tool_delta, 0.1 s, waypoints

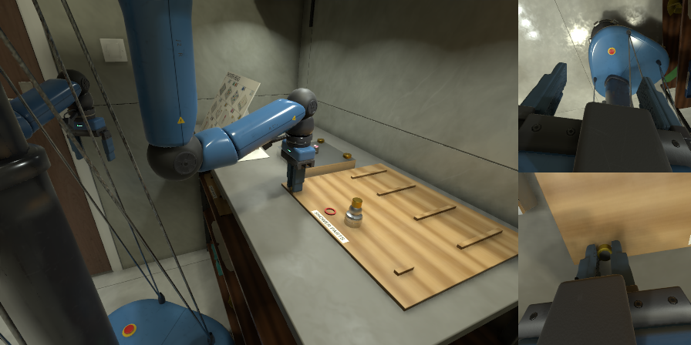R 104 353 613, 0 100 0, 38 0 -93, 19. L -527 331 751, 0 100 0, 100 0 -9, 94. Base. Camera 377, 1 46 89, 100 -1 0

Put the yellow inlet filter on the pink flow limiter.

R500500485500500500498 L500500501500501501500 B500500500
